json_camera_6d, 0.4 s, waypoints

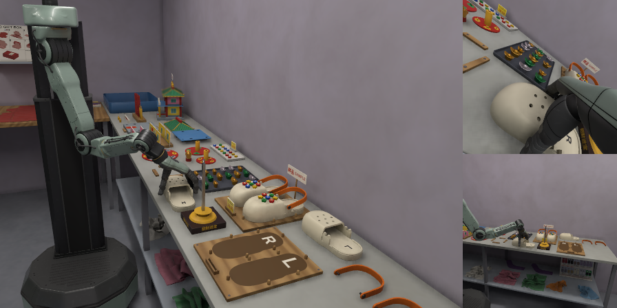R -226 149 1483, -3 94 33, 93 -9 36, 115, tips 19 -13 148, 27 125 149, 5 126 150, -16 126 145. Base. Camera 667, 4 -94 -33
{"arm": {"position": [-0.226, 0.149, 1.483], "rotation": [-0.367, -0.317, 0.875, 0.930, -0.092, 0.357], "gripper": 0.115, "thumb": [0.019, -0.013, 0.148], "index": [0.027, 0.125, 0.149], "middle": [0.005, 0.126, 0.150], "ring": [-0.016, 0.126, 0.145]}, "base": [0.000, 0.000, 0.000]}

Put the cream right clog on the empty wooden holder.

{"arm": {"position": [-0.226, 0.149, 1.483], "rotation": [-0.367, -0.316, 0.875, 0.930, -0.092, 0.357], "gripper": 0.104, "thumb": [0.020, -0.004, 0.148], "index": [0.027, 0.117, 0.150], "middle": [0.005, 0.118, 0.150], "ring": [-0.016, 0.118, 0.145]}, "base": [0.000, 0.000, 0.000]}
